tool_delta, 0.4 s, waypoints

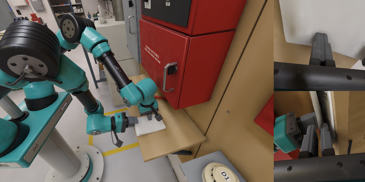R -46 507 410, 93 25 26, -25 97 -1, 9. L 29 518 449, 7 100 2, -96 8 -26, 0. Camera 532, -4 61 79, 100 7 0

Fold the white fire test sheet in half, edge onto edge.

R489488471501500494491 L500500502500500500501
